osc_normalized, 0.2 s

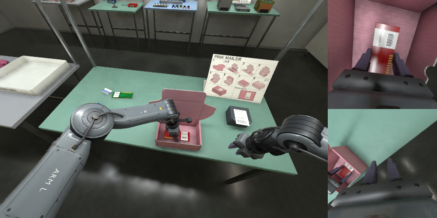R 486 -291 143, 23 7 -97, -54 -82 -19, 30. L 581 -23 22, 1 -25 -97, -100 -2 0, 59. Base. Head 8 52. Camera 234 10 712, 61 8 -79, 14 -99 0

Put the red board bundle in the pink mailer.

[0.000, 0.000, 0.000, 0.000, 0.000, 0.000, 0.37, 0.000, 0.000, 0.000, 0.000, 0.000, 0.000, -0.54, 0.000, 0.000, 0.000, 0.000, 0.000]
